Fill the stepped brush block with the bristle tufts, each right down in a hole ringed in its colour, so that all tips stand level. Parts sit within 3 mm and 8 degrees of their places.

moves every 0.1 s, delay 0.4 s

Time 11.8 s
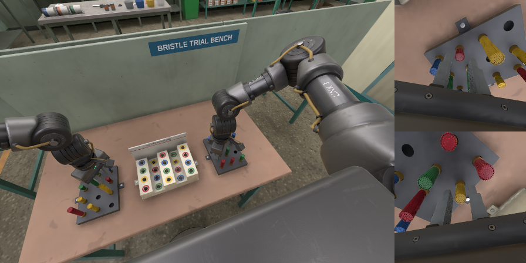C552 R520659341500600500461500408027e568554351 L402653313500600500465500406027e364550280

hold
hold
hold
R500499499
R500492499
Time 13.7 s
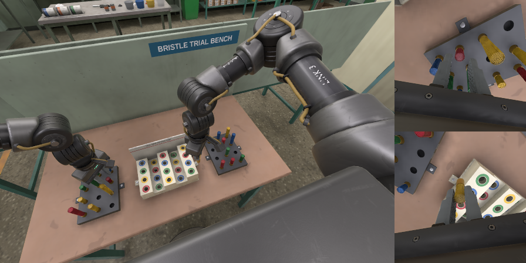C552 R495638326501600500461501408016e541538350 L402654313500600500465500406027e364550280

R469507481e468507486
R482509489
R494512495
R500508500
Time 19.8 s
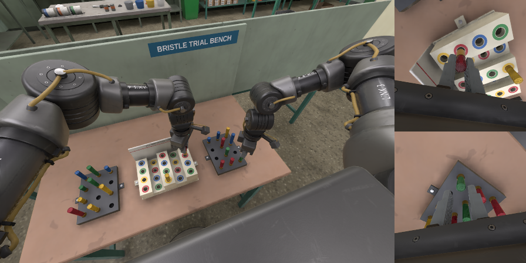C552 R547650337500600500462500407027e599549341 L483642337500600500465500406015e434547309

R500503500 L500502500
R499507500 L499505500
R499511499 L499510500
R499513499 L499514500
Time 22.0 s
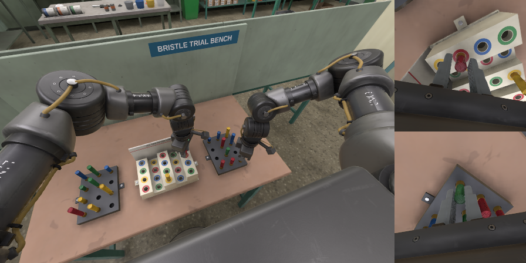C552 R547660337500600500462500407016e598557341 L483648337500600500465500406027e436552309

R485452496e488466505 L486469493
R474452494 L471478486
R461461492 L458489480
R451473490 L451497477
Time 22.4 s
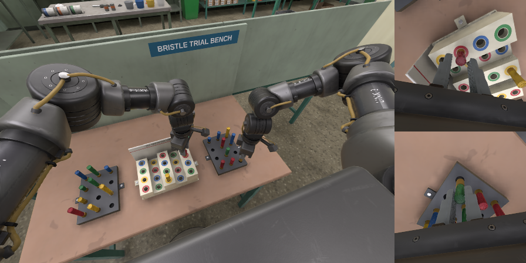C552 R547653337500600500462500407016e599554341 L482642337500600500465500406027e435549309

R445484489 L449499476
R444493488e435492514 L449500475
R443499487e436496511 L450500475
R443500487e435499506 L450501475
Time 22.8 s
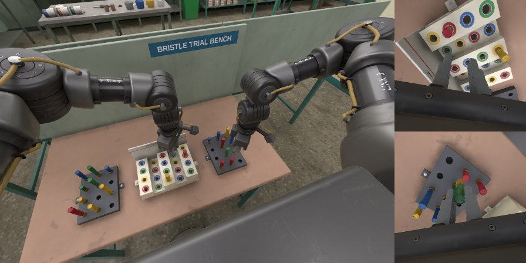C552 R535636335500600500462500408016e591541344 L471635332500600500465500406027e422542308

R443500487500501500500e439501503 L449500475
R442500488e438501498 L449500476
R443501488e441502494 L450500476
R443501488e445503492 L451500476
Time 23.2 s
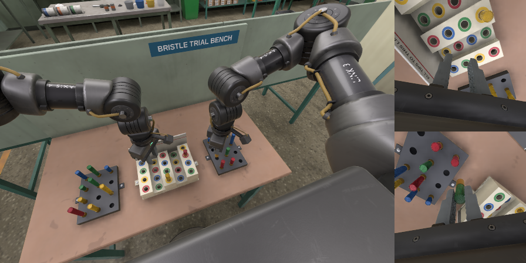C552 R513633330500600500462500407016e567537350 L451634322500600500465500406027e401540303

R444504487e445506488 L451502475
R444507488e446508485 L451504476
R449512489e453511485 L455509477
R456516491 L462512482
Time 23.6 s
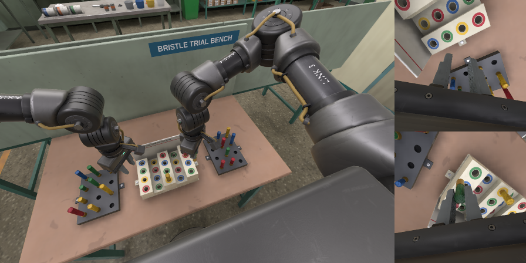C552 R491633325501600500461500408016e542537350 L431634312500600500465500406027e382539294

R471518494 L474515487
R487517497 L487514494
R498513500 L497511498
hold
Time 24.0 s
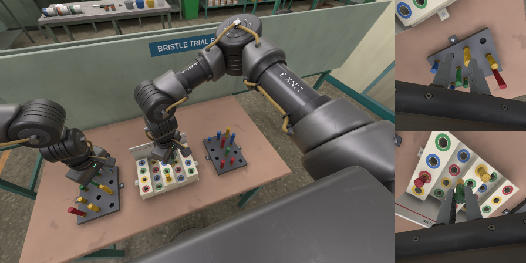C552 R469636321501600500461500408016e521540345 L412637304501600500465500406027e365540280

hold
hold
L499500500
hold
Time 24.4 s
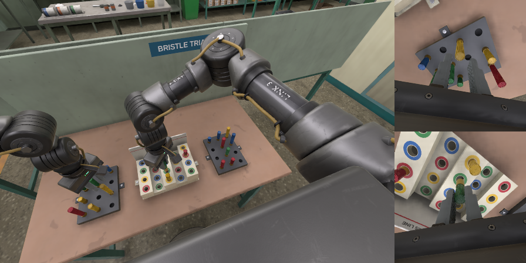C552 R463643320500600500461500408016e513546342 L407642301500600500465500406027e360544275

R501502499 L500503500
R501504498 L500506500
R501509498 L500511500
R500513499 L499513500
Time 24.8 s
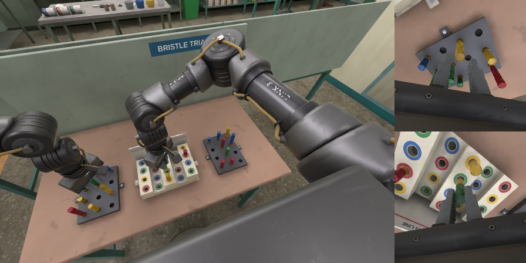C552 R464643320500600500461500408016e513546342 L407642301500600500465500406027e360544275

R500517500 L499514500
R500517500 L500513500
L500511500
R500503500 L500508500
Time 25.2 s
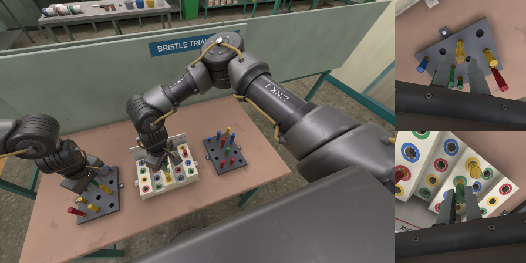C552 R464645319500600500461500408016e513548342 L406645301500600500465500406027e360546275

R500501500
R500499500
hold
R500499500500500500511 L500500500500500500473
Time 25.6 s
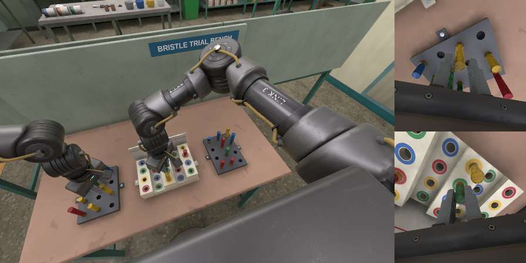C552 R463649320500600500461500408016e512551342 L406650301500600500465500406027e360550276

L500500500
hold
hold
hold
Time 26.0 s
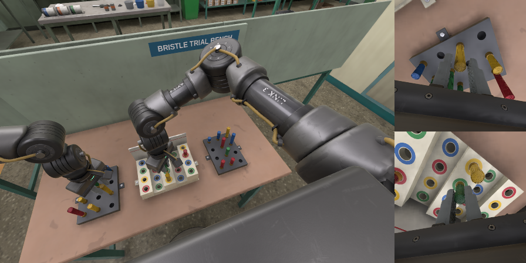C552 R464648319500600500461500408016e512551342 L406650301500600500465500406027e360550276

hold
R500498499 L501499500
R500490499 L501493500
R501481500e503483502 L501485501
R504471503e506475502 L505475505
R509468508 L512469510
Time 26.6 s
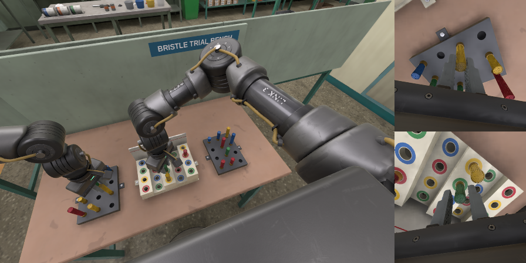C552 R463648319500600500461500408027e512551342 L406650301500600500465500406015e360551276

R521477519 L523470519
R533490531 L532475527e530480528
R542499540 L537482532
R544501542 L539487534
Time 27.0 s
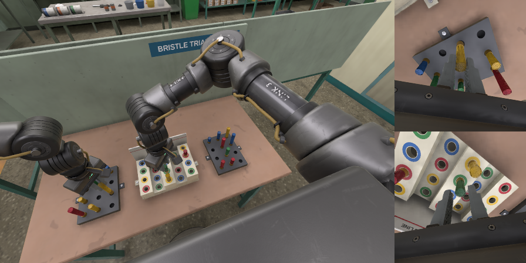C552 R464642320500600500461500408027e514546342 L407645302500600500465500406015e360547276

R544501542 L539492533
R544502541e549497509 L539495533
R543506540e545497506 L538498532
R543510540 L538499533
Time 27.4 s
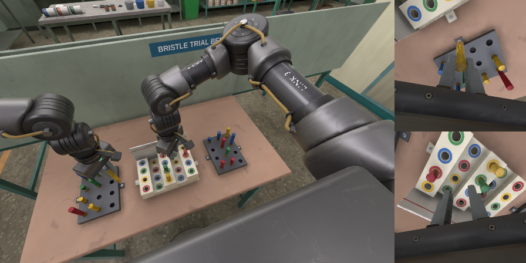C552 R475636330500600500461500408027e527541347 L418636311500600500465500406015e370539285

R542517540 L535503531
R540523537 L530507526
R532529530 L518516516
R522531521 L507523506
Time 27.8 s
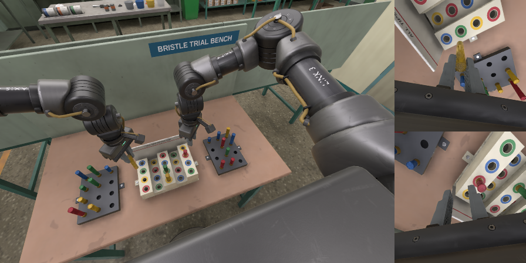C552 R493637346500600500461500408027e546540351 L433633324500600500465500406015e386539296

R511527511 L500523500
R503520504 L498516500
R500510500 L499508500
R500504499
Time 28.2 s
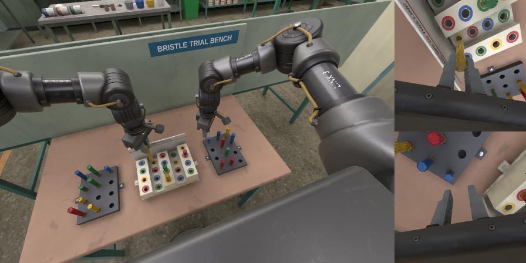C552 R508646361500600499461500408027e559545351 L445636334500600499465499406015e399541303

hold
hold
hold
R499503500 L499501500
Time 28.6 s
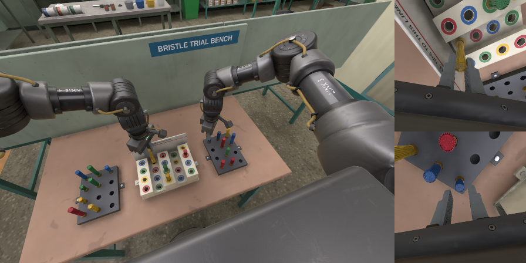C552 R512654364501600500461500408027e561551352 L446643335500600500465500406015e401547303

R500506501 L499503499
R500511501e498504500 L499508499
R500513501e497506500 L499514499e504508501
R500513500e497509500 L500517500
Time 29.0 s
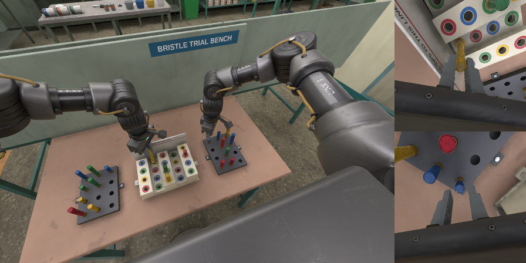C552 R511654364500600500461500408027e561551352 L446643335500600500465500406015e400547304

R500511500e499507499 L500516500
R500512499e499507499 L500512499
R499508501 L500503500
L500501500
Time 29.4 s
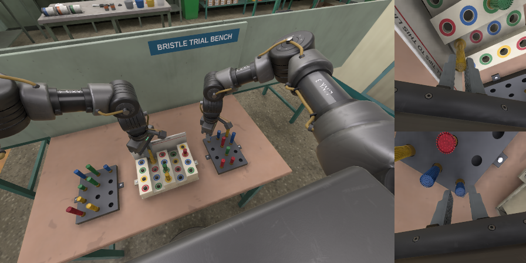C552 R511657364500600500461500408027e559552352 L445644335500600500465500406016e400547304

L500499500
hold
hold
R500499499500500501473 L500499499500500501511
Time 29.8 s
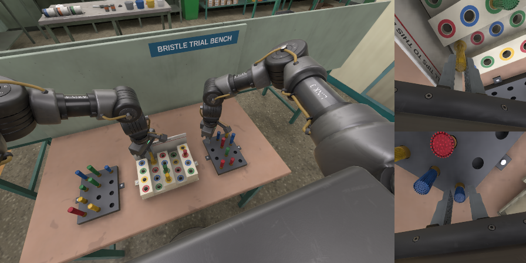C552 R511662364500600500461500408027e558556352 L445648335500600500465500406015e401550304

hold
hold
hold
hold
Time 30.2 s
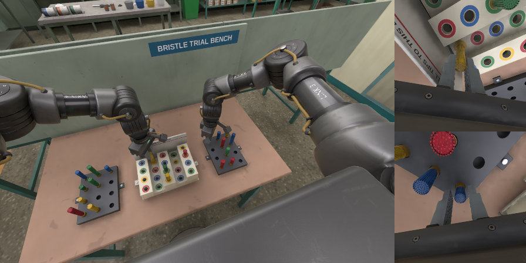C552 R511662364500600500461500408027e558556352 L445648335500600500465500406015e401550304

hold
R500497500 L500495500
R500490500 L500488500
R499479498 L497476500
R497467494 L493465498
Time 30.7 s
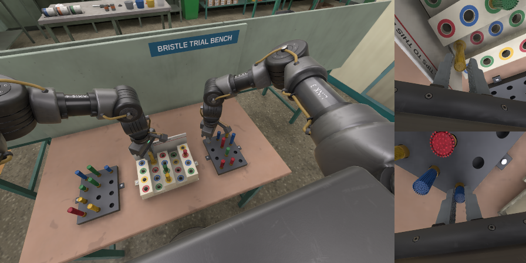C552 R511662364500600500461500408016e559556352 L445648334499600500465500406026e402549304

R492461487 L482465495
R485462478e495472500 L467475492
R479467469e485478499 L454489490
R474474464e479482499 L447498489
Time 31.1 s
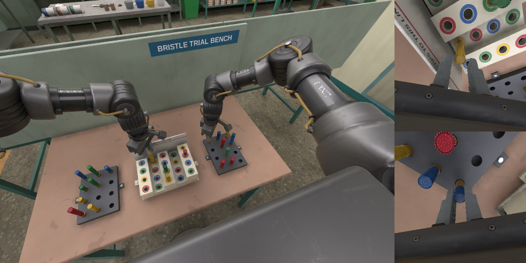C552 R511657363499600500461500408016e560553351 L444642334499600500465500406026e401546303

R473482461 L445506488
R472485459 L445509488
R473491458 L448515488
R472496458500499500500 L450520489
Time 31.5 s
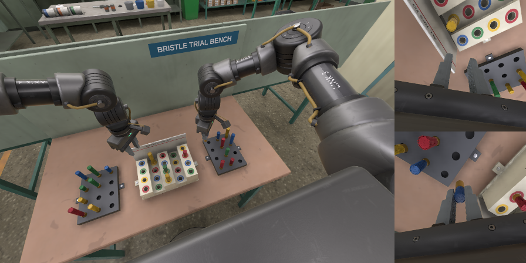C552 R505643354500600500461500408016e558544352 L431634332499600500465500406026e390538299

R474502462 L457526491
R479507469 L468530493
R487511479 L482528495
R494512491 L492520499
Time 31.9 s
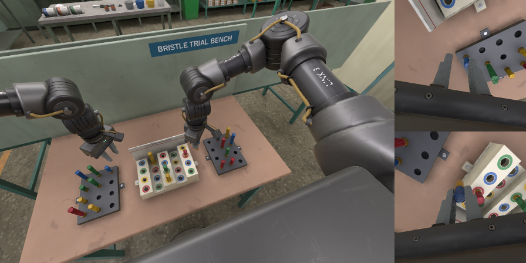C552 R494638338500600500461500408016e548541351 L410638327500600500465500406026e374540289

R500510498 L499512500
hold
hold
hold
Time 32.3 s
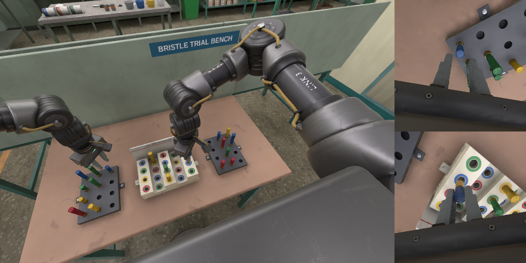C552 R487641327500600500462500407016e537544350 L399649325500600500465500406026e368547284

hold
R499502500 L500503500
R498506501 L500507500
R498511500e495505499 L500512500
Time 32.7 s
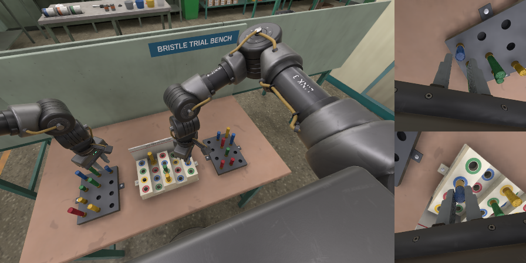C552 R486643327500600500462500408016e535546350 L398651325499600500465500406026e367549283

R499514500 L500514500
R500517500 L500514500
R500517500 L500513500
R500512500 L500511500
